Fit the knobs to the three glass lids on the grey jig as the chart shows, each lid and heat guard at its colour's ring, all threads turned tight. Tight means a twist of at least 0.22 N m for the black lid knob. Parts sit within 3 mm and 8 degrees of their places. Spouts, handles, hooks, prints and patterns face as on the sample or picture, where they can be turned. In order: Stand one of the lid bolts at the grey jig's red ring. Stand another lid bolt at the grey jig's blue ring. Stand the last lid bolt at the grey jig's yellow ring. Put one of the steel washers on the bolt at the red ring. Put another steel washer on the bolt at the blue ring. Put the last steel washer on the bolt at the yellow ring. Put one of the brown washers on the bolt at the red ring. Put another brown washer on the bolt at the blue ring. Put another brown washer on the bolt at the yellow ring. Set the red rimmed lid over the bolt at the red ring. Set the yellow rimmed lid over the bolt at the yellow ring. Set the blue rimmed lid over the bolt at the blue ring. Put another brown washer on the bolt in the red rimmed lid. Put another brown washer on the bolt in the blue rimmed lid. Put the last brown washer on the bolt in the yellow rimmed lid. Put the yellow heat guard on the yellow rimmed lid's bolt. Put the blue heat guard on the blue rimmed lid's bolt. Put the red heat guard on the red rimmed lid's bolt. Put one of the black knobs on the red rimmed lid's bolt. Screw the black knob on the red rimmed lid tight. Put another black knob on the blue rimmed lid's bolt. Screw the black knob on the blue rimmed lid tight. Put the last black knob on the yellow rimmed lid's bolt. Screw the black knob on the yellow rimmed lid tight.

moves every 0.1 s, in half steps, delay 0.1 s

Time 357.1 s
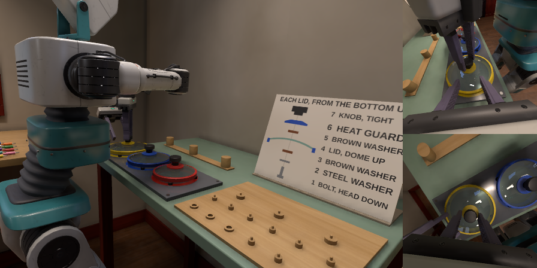C511 R423560522500600500504500400048e479497472 L414563534548564441422500437060e311500554

R500500500
hold
hold
hold
hold
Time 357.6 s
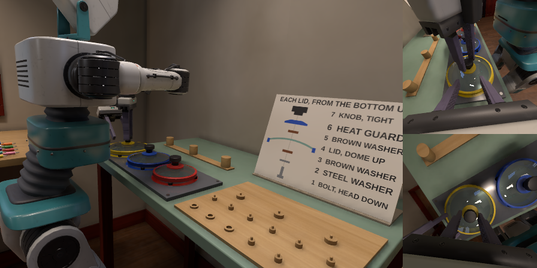C511 R424560522500600500504500400048e479497472 L414562534548564441422500437060e311500554

hold
hold
hold
hold
hold
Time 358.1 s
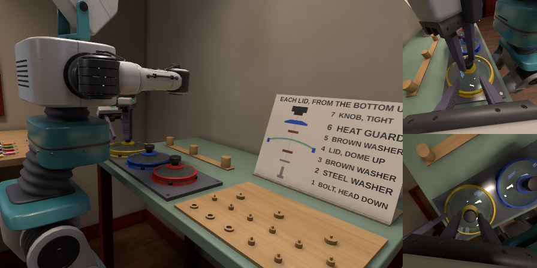C511 R423560522500600500504500400048e479497472 L414562534548564441422500437060e311500554

hold
hold
hold
hold
hold
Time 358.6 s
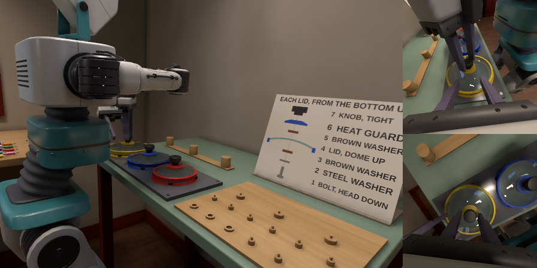C511 R423560522500600500504500400048e479497472 L414562534548564441422500437060e311500554

hold
hold
hold
hold
hold
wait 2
